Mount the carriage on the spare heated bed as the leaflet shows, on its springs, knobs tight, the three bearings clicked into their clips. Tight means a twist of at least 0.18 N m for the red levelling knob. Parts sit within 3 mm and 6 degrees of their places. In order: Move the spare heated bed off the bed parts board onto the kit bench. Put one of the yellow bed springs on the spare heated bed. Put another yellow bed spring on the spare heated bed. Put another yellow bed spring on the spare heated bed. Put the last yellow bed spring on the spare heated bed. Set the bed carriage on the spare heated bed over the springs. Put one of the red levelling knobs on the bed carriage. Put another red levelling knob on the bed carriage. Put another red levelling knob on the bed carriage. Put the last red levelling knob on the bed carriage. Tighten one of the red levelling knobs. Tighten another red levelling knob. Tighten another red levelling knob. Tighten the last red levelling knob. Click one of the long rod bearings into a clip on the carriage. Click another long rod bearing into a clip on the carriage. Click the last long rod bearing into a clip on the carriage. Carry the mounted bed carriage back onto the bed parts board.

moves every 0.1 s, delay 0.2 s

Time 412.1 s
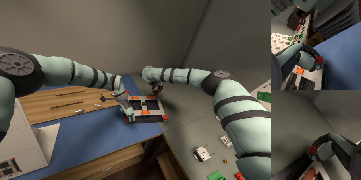C542 R546609370500600500591500541024t512521604i520557605m506559605e577545310 L498609314500600500429500571024t513479604i520442605m505442605e447524285 E488530

R499498498500499500500t500503500i500498500m500498500 L500498499500499500500t500498500i500501500m500501500
R499498498500492500500t500499500i500501500m500501500 L499498499500492500500t500501500i500499500m500499500
R499498498500473500500t500499500i500501500m500501500 L499498499501473500500t500501500i500498500m500499500
R500498499500454500500t500498500i500502500m500502500 L500499499501454500500t500502500m500498500
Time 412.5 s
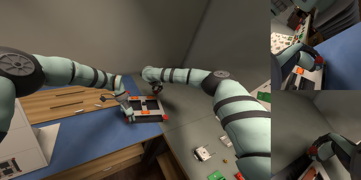C542 R546609370500600500591500542025t512521604i520558605m505559605e577545310 L498609314500600499429500570025t513479604i520442606m505442605e447524285 E488530

R500498498500446500500t500497500i500502500m500502500e543505484 L500498498500446500500t500502500i499498500m500497500
R500498498500445501500t500495500i500504500m500504500 L499498498500445499500t501505500i500495500m500495500
R500498498500445501500i500504500 L499498498500445499500t500504500i500495500
R501498499500444501500m500503500 L499498498500445500500
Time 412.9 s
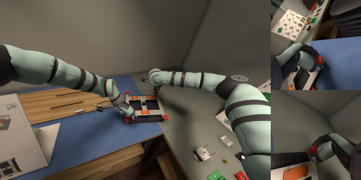C542 R545609370500600500552500586030t513519604i520560605m505561605e592546306 L498609314499600500402499518030t513482604i520440606m505439605e439516281 E488530

R501498499500446501500i500502500 L499499499500447500500
R501498500501449501500 L499499499501449500500t500501500
R500498501501450501500 L499499498501451500500
R499498500500451501500e496523503 L499499498500452501500
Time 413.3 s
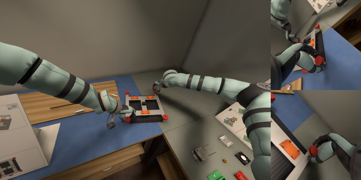C542 R545609370501600499472501596037t513515604i520564605m505565605e605548298 L498609315500600499420500440038t513486604i520435606m505435605e437509278 E488530

R499498500500450501500 L500499499500450501500
R500498499500447502500t500499500 L500498498501448501500e557492490
R499497499500451502500 L500498498501452501500e547499493
R499498498500460501500 L500499498501460501500e524510502
